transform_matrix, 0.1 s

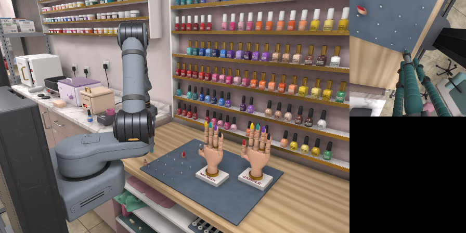R 399 134 102, 0 -1 -100, -41 -91 1, 31. Base. Camera -187 -622 620, 67 65 -36, 69 -72 -2
matrix: 0.913 -0.408 0.002 0.399 -0.408 -0.913 -0.012 0.134 0.007 0.010 -1.000 0.102; gripper: 0.031
base: 0.000 0.000 0.000

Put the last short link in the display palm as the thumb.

matrix: 0.887 -0.462 0.006 0.401 -0.462 -0.887 -0.001 0.151 0.005 -0.002 -1.000 0.071
